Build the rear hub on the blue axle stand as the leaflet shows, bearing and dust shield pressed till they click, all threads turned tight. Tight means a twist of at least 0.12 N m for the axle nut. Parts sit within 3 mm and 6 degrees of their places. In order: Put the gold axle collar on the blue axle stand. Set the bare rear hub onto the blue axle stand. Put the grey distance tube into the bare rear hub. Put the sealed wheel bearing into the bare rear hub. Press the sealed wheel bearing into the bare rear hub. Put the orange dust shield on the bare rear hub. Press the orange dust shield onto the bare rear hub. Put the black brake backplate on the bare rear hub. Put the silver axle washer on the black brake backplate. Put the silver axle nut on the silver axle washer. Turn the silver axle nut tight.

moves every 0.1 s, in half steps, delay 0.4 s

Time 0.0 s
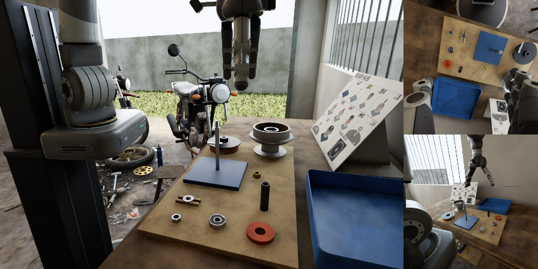C519 R519510382500600500513500599152t500408676i530590678m500590678r470590678e429423417

hold
Ri500503499r500503499
Ri500513494r500513494
Ri500520490r500520490
Ri500528483r500528483
Ri500522485r500522485
Ri500512491r500512491
Ri500506495r500506495
Ri500503497r500503497
Rt500501500m500499500
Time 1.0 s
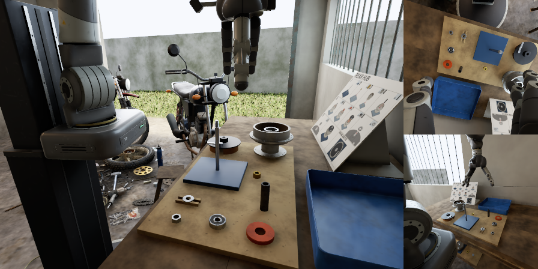C519 R519510382500600500513500599152t500407676i530619662m500590678r470619662e429423417

R509502511500504500500t500509500m500491500
R523506528500512500500t500512500m500488500
R537508543500530500500t500511499m500489499
R545510553500554500500t500509499m500490499
R543514549500566500500t500508500m500489500
R537522543500566500500t500507500m500488500
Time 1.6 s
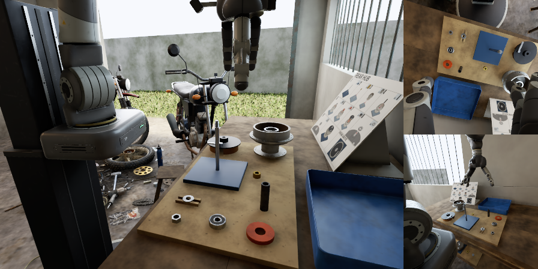C519 R521510383500600500516500599148t500413677i530621660m500584679r470621660e430423416

R527530535501566497500t500507500m500488500
R521538527501568497500t500507500m500488500
R517542520500570500500t500507500m500488500
R514544515500572500500t500508500m500488500
R509544511501572497500t500509500m500488498
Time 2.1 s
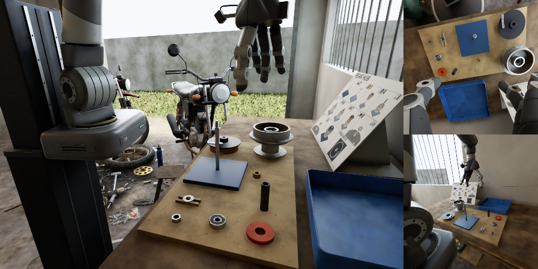C519 R532515396499600500564501576117t500426676i530621660m500566678r470621660e438424415

R505544509501570497500t500509499m500488492
R504546507502570499500t500510500m500488487
R505546504500572500500t500510500m500488485
R502546503500572500500t500510500m500489490
R501544502499572498500t500509498m500489495
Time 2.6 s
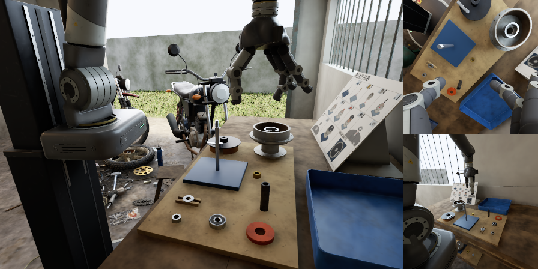C519 R535527401500600500598500518088t500436676i530621660m500547677r470621660e443426414

R500546500499572498500t500511490
R500548500500570500500t500512486
R501550502502570499500t500512484
R500552500499572498500t500511490
R500554500499572498500t500509495
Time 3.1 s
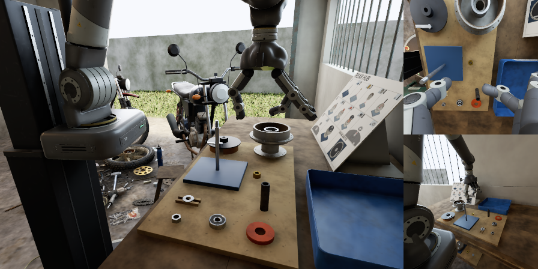C519 R536540402500600500587500450055t500450675i530621660m500529661r470621660e449428414

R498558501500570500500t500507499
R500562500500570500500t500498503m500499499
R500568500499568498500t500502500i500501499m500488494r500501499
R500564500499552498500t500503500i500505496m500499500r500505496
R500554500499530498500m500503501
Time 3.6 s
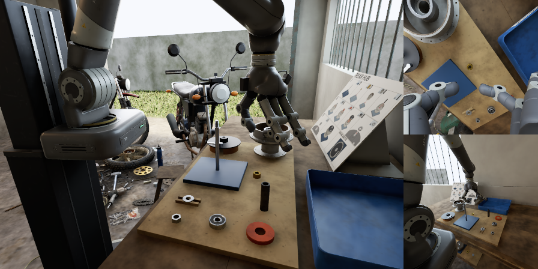C519 R536554402500600500535500406035t500468657i530621660m500526660r470621660e457431414

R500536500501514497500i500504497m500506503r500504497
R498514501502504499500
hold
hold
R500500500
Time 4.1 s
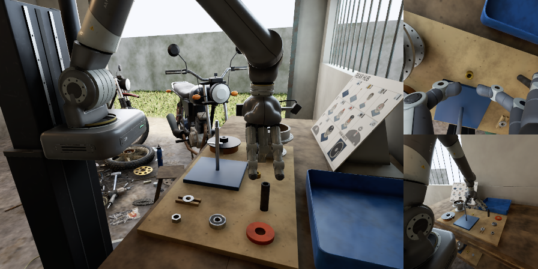C519 R537571402500600500488500401029t500471658i530624657m500524659r470624657e465435415

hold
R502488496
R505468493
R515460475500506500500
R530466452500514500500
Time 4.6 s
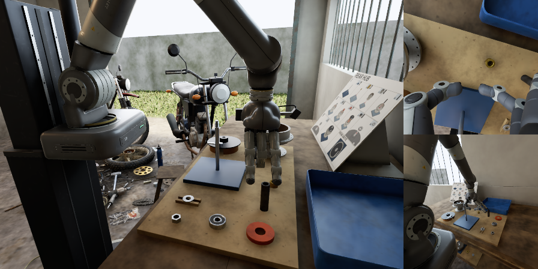C519 R536572402500600500488500401030t500472658i530624658m500525660r470624658e466435415

R534490448500524500500
R525516463500536500500e529520486
R514532480500538500500e529520490
R507536489500528500500e526516497
R502528496499516498500e516510500
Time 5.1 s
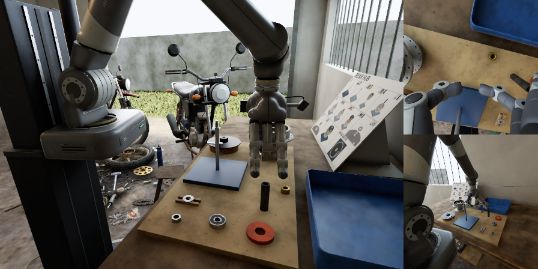C519 R541564395500600500480500402030t500472658i530624658m500525660r470624658e466435413

hold
R498502501
R500500500500500500500
hold
hold
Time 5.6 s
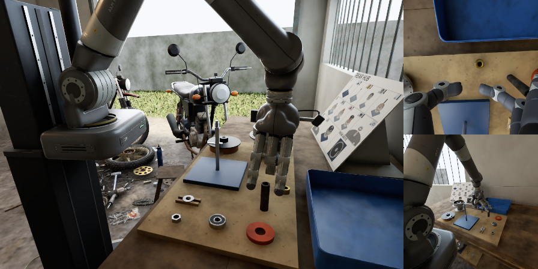C519 R544572390500600500456500410030t500472658i530624658m500525660r470624658e471439412

R499488498500492500500
R500472500500482500500
R500460500500464500500
R500458500500446500500
R500460500500434500500
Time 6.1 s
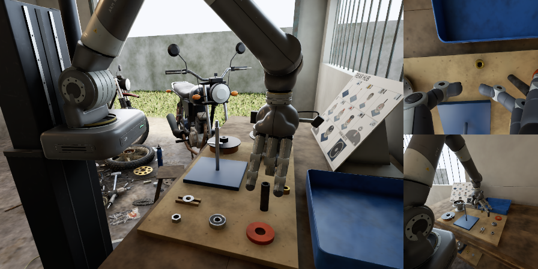C519 R544572390500600500457500410030t500472658i530624658m500525660r470624658e471439411

R500464500498430501500
R500466500500430500500
R500468500501430502500
R499470498501430502500
R500472500500428500500
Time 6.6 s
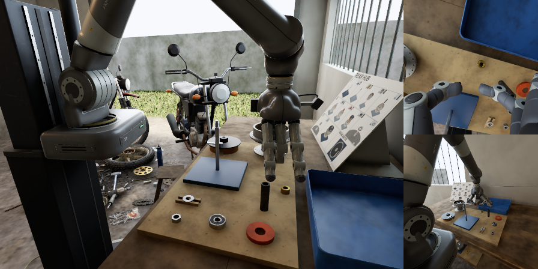C519 R544561390501600500502500400030t500472658i530624658m500525660r470624658e464435410

R502472499500430500500
R502474496500434500500
R504480495500442500500
R506484494501452502500
R507492492501458502500
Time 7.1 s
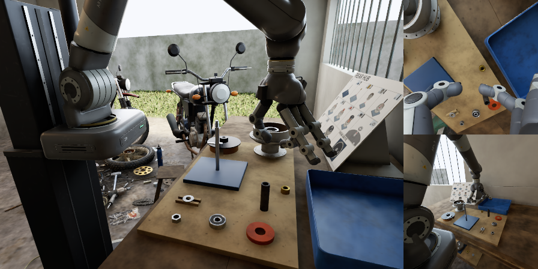C519 R544553390501600500566500425030t500472658i530624658m500525660r470624658e460433407

R508500491500460500500
R507506489500456500500
R509512488500446500500
R510518485500436500500
R511522487500432500500e511514471
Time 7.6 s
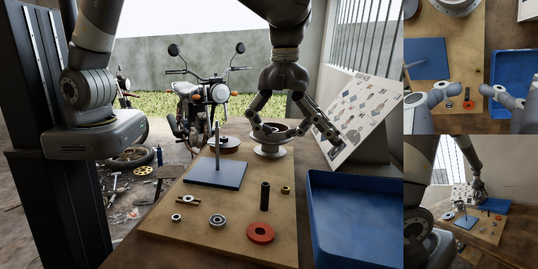C519 R546548389500600500594500466030t500472658i530624658m500525660r470624658e460434404

R509524488499430498500
R507524489499428498500
R507526492500428500500
R506530494500430500500
R506532494500430500500
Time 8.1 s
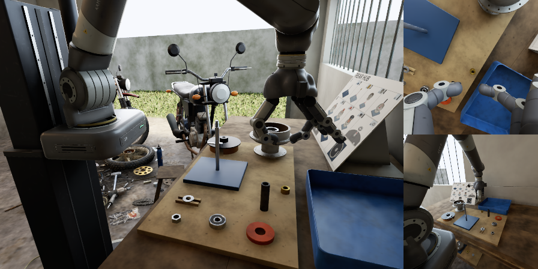C519 R548553385500600500597500523030t500472658i530624658m500525660r470624658e463437398

R502532496500430500500
R502536496500432500500
R502540499500432500500
R500540500499446498500
R498538501499466498500
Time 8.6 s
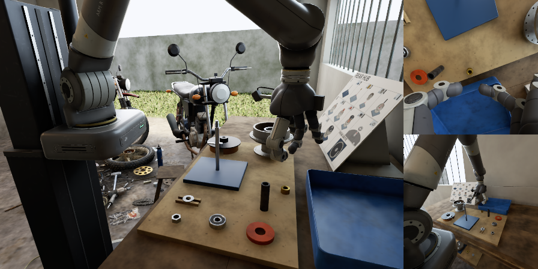C519 R550561383500600500560500580030t500472658i530624658m500525660r470624658e466441391

R500526500500482500500
hold
hold
hold
R500504500
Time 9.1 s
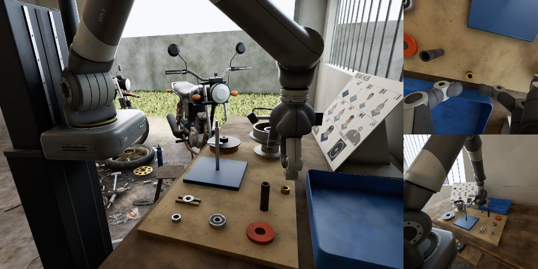C519 R550571383500600500514500599030t500472658i530624658m500525660r470624658e469446386

R500522500
R499542498
R499548498
R502540499
R500524500
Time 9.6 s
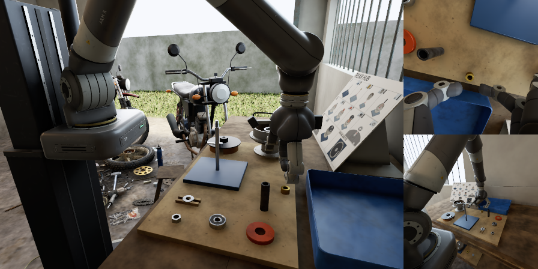C519 R550573383500600500513500599030t500472658i530624658m500525660r470624658e470447385

hold
hold
hold
Rt500506500m500495500
hold
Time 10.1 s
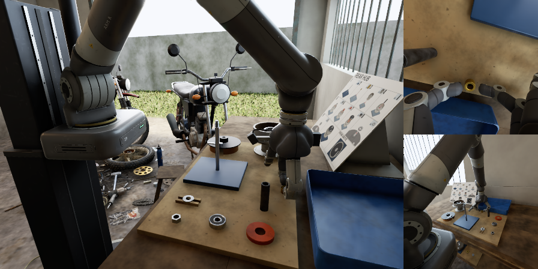C519 R550583382499600500513500599030t500472658i530624658m500525660r470624658e474451383

Rm500495500
Rt500504500m500495500
Rm500495500
Rt500503500m500495500
Rt500499499m500498499
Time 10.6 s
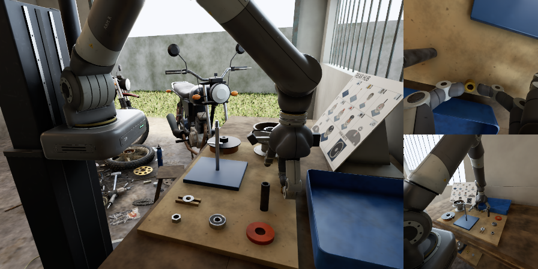C519 R550583382500600500514500599021t500477658i530624658m500521660r470624658e474451383

Rt500501498i500499501m500496497r500499501
R500500500i500496504r500496504
R500496500t500504498i500494505m500495498r500494505
Rt500503499i500494505r500494505
Ri500495504r500495504
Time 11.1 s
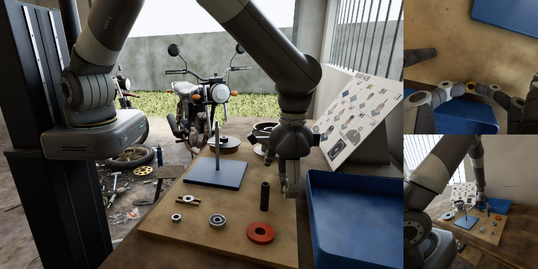C519 R550582382500600500514500599016t500478658i530623658m500517660r470623658e474451383

Rt500504499i500495504m500495499r500495504
Ri500495504m500495498r500495504
Rt500505498i500494504m500494498r500494504
R498492501t500506497m500493497
R498480501i500496502r500497502
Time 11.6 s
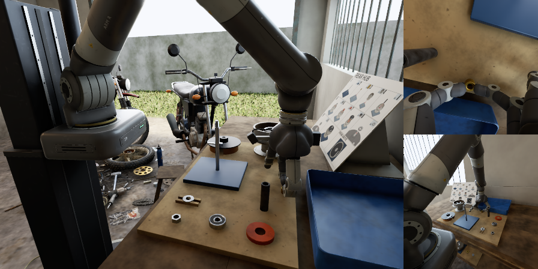C519 R550582382500600500514500599013t500479658i530616665m500515659r470616665e474450384

R491462508500502500500i500494504m500492496r500494503
R475446517500508500500i500493504r500494504
R460434526500518500500i500493504r500494503
R448428535500528500500i500496502r500494503
R443426540500534500500i500496502r500496502
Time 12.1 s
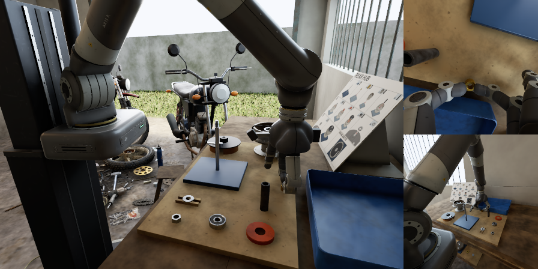C519 R549577383500600500514500599013t500480658i530608670m500516660r470608670e471448385

R439426542501538502500r500496502
R436428542501540502500i500497501r500496502
R435430543501542502500i500497501
R434430545501542502500
R434432545501540502500i500497501r500498501
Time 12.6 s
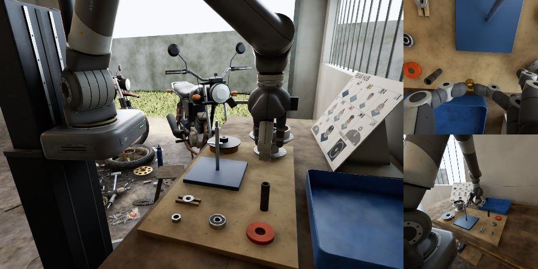C519 R535558393501600500540500592013t500480658i530600674m500516660r470600674e454432398

R436440544501534502500
R436450544502526503500
R447474536502518503500
R467502524
R485516511501502502500
